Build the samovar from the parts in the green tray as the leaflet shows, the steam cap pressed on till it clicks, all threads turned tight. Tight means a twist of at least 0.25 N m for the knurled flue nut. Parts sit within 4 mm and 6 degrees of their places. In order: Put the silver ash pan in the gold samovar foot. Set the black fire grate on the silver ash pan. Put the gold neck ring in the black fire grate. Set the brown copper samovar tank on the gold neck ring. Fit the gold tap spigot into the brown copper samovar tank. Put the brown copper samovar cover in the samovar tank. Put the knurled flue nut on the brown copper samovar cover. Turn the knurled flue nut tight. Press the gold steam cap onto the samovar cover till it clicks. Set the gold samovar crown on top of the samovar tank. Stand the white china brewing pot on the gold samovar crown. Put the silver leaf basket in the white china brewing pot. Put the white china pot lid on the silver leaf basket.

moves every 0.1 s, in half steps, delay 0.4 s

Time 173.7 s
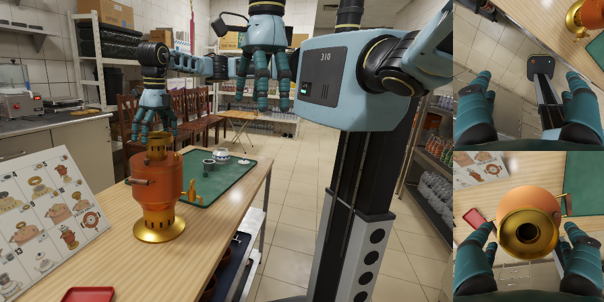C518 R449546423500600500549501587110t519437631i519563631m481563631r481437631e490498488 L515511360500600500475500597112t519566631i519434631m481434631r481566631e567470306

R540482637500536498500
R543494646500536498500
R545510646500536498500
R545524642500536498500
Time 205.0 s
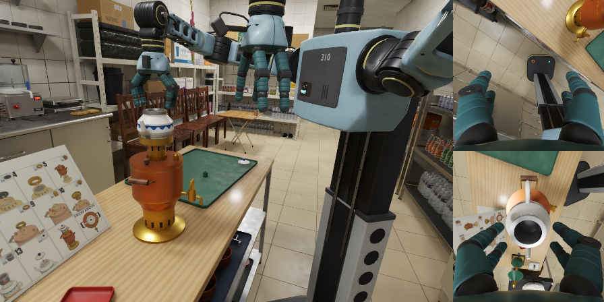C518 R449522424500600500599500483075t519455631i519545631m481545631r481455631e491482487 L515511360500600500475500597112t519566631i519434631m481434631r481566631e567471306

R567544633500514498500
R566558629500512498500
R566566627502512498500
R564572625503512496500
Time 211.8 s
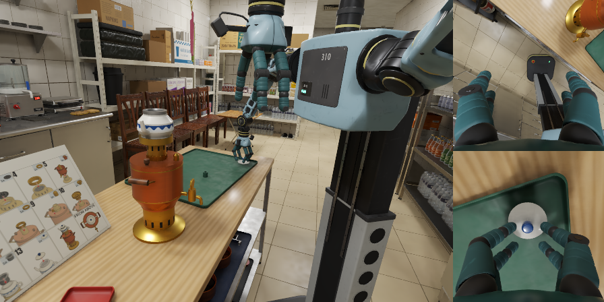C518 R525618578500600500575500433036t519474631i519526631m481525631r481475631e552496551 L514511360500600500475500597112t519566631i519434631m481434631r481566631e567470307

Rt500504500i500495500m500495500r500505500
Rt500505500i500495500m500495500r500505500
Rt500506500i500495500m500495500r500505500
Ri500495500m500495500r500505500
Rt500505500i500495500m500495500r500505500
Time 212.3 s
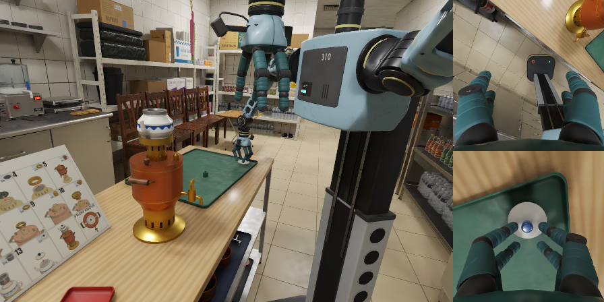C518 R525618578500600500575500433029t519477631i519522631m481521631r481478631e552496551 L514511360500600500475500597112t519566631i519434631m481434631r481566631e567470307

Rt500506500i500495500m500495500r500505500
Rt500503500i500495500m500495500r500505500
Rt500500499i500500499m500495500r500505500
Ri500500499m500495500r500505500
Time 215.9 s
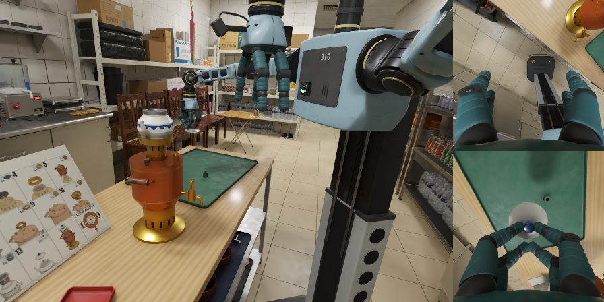C518 R456563532500600500574500433012t519486630i519514631m481505630r481495630e532495546 L514511360500600500475500597112t519566631i519434631m481434631r481566631e567470306

R456426374e422490438
R463426371e427484434
R469426370e430478431
R473426369
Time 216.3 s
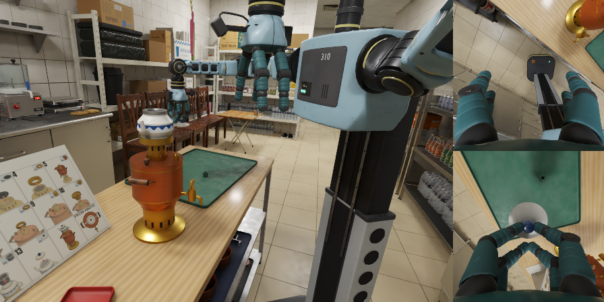C518 R446552514500600500574500433012t519486630i519514631m481505630r481495630e520496540 L514511360500600500475500597112t519566631i519434631m481434631r481566631e567470306

R479426367
R485426368
R492426367
R496426366
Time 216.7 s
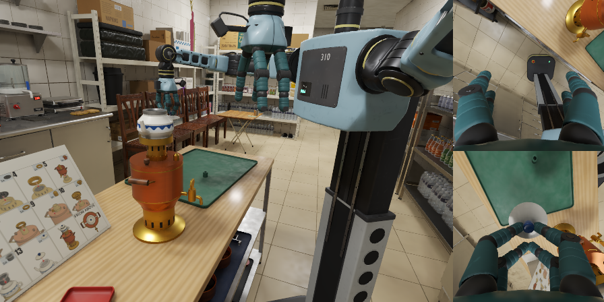C518 R439541494500600500574500433012t519486630i519514631m481505630r481495630e509494530 L514511360500600500475500597112t519566631i519434631m481434631r481566631e567470306

R502426367
R508428366
R514426367
R520428367
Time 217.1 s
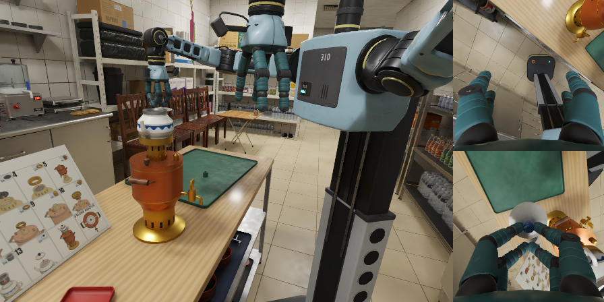C518 R436530474500600500574500433012t519486630i519514631m481505630r481495630e500491518 L514511360500600500475500597112t519566631i519434631m481434631r481566631e567470306

R526434366e485454395
R532444365e493450396
R536458366e501450397
R539472372
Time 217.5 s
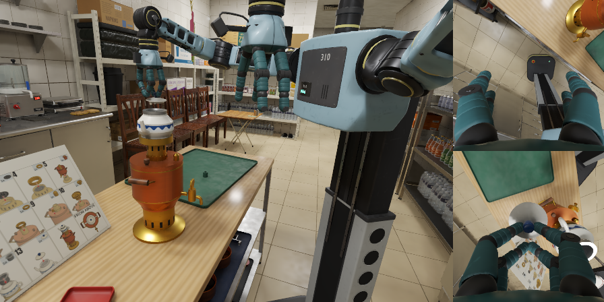C518 R437519454500600500574500433012t519486630i519514631m481505630r481495630e493485503 L514511360500600500475500597112t519566631i519434631m481434631r481566631e567470306

R538496394t500510496i500481491
R532516420
R522528451
R511528477
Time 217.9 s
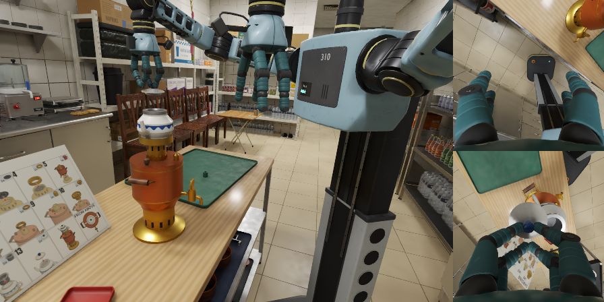C518 R441510433500600501574500433012t519486630i519514631m481505630r481495630e492478488 L515511360500600500475500597112t519566631i519434631m481434631r481566631e567470306

R507520493
hold
R504504503
hold
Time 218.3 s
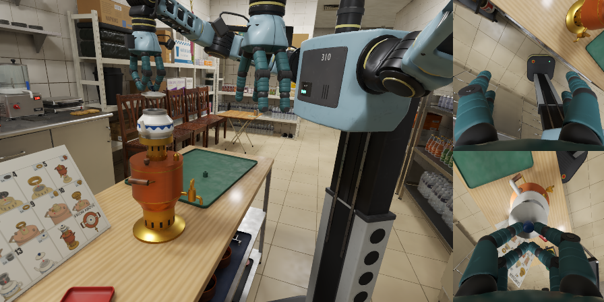C518 R445512420500600501574501433012t519486630i519514631m481505630r481495630e492477478 L515511360500600500475500597112t519566631i519434631m481434631r481566631e567470306

hold
hold
hold
R503500505
R503500509
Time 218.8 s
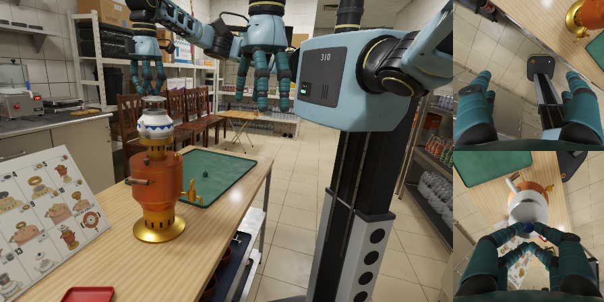C518 R445514419500600500574500433012t519486630i519514631m481505630r481495630e492478478 L515511360500600500475500597112t519566631i519434631m481434631r481566631e567471306

hold
hold
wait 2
R504508501
R504516501
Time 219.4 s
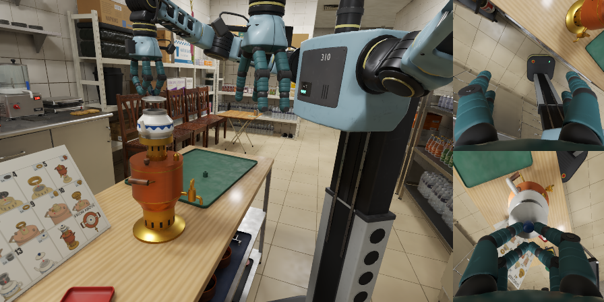C518 R445515420500600500574500433012t519486630i519514631m481505630r481495630e492478478 L515511360500600500475500597112t519566631i519434631m481434631r481566631e567471306

R506526501
R504530503
R504530503
R504526503
R504520503
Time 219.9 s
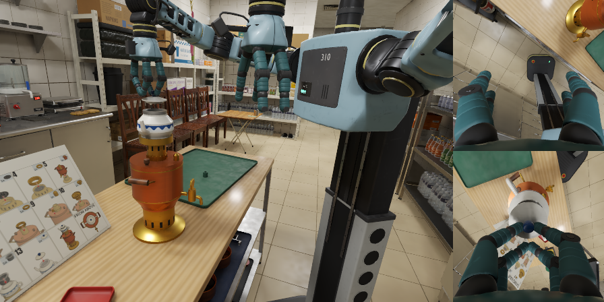C518 R445516420500600500575500433012t519486630i519514631m481505630r481495630e491478479 L515511360500600500475500597112t519566631i519434631m481434631r481566631e567471306

R504516503
hold
R502506502
hold
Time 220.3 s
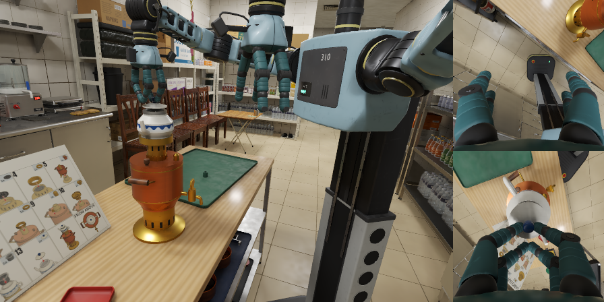C518 R446520419500600500574500433012t519486630i519514631m481505630r481495630e491481480 L515511360500600500475500597112t519566631i519434631m481434631r481566631e567471306

hold
hold
Rt500505498i500490496m500491496r500508496
Rt500501500i500501500m500499500r500499500
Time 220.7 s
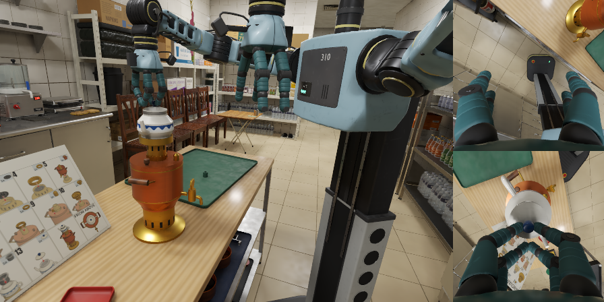C518 R446522419500600500574500433012t519486630i519514630m481505630r481495630e491482480 L515511360500600500475500597112t519566631i519434631m481434631r481566631e567471306

Rt500498500i500502500m500502500r500498500
Rt500496500i500504500m500504500r500496500
Rt500490500i500509500m500516500r500486500
Rt500489500i500510500r500486500
Rt500495501i500505501m500513501r500488501
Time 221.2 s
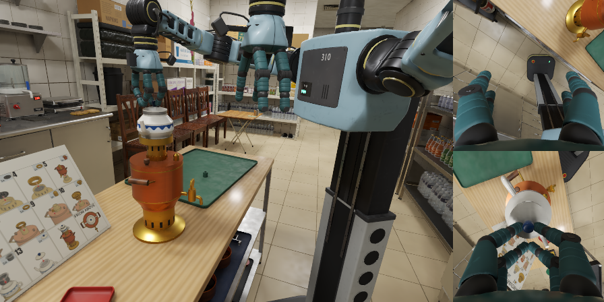C518 R446522419500600500574500433014t519485630i519515631m481506631r481493630e491482480 L515511360500600500475500597112t519566631i519434631m481434631r481566631e567471306

Ri500501500m500506500
R504494503m500503500
R504486503r500498500
R504474503
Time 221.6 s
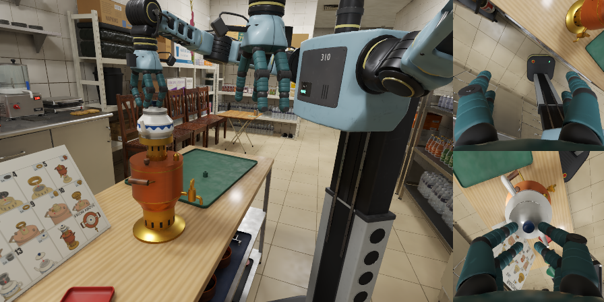C518 R445523419500600500574500433033t519475630i519524631m481519631r481481630e491482480 L515511360500600500475500597112t519566631i519434631m481434631r481566631e567471306

R504462503
R513450508
R534438519
R559440535e508470556
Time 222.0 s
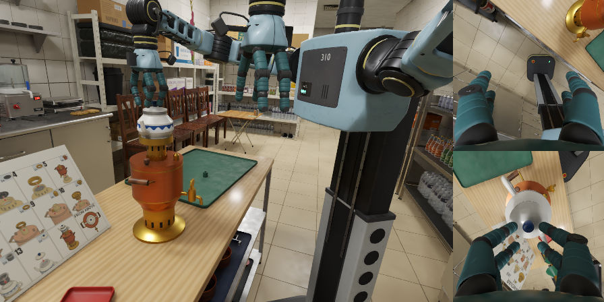C518 R446522419500600500574500433032t519476631i519524631m481523631r481477631e491481480 L515511360500600500475500597112t519566631i519434631m481434631r481566631e567471306

R587450552e510470582
R606466564e519468604
R619480570e524472609
R623492573e529482605
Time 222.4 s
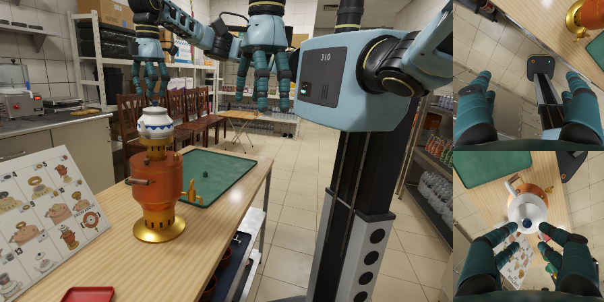C518 R448514420500600500575500433032t519476631i519524631m481523631r481476631e491479481 L515511360500600500475500597112t519566631i519434631m481434631r481566631e567471306

R621504571
R612514563
R599518555
R580520546
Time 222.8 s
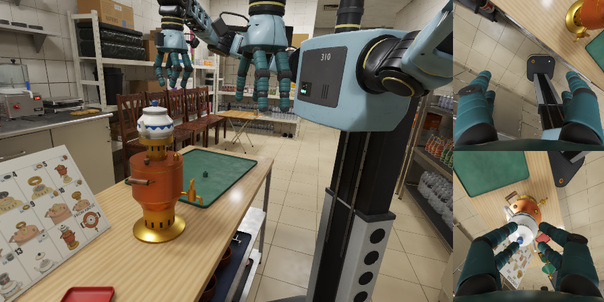C518 R463509429498600500575501433032t519476631i519524631m481523631r481476631e494474495 L515511360500600500475500597112t519566631i519434631m481434631r481566631e567471306

R561516536
R543512525
hold
hold
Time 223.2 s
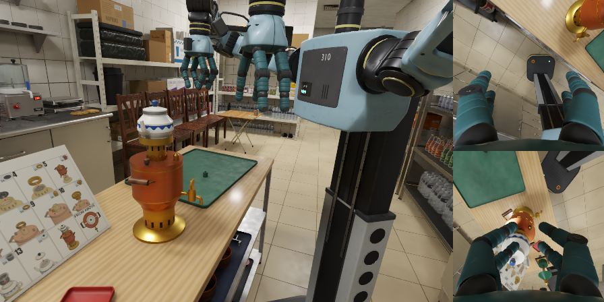C518 R479510438498600500574501433032t519476631i519524631m481523631r481476631e498473509 L515511360500600500475500597112t519566631i519434631m481434631r481566631e567471306

hold
hold
hold
hold
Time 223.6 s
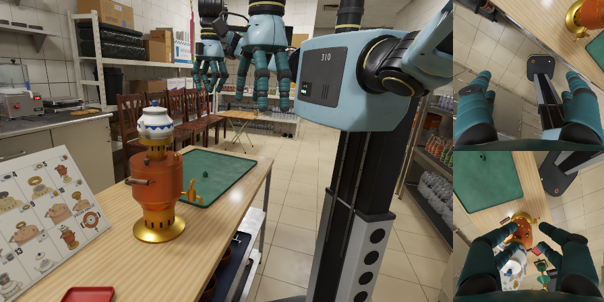C518 R486512442499600500574500433032t519476631i519524631m481523631r481476631e501475515 L515511360500600500475500597112t519566631i519434631m481434631r481566631e567471306

hold
hold
hold
hold
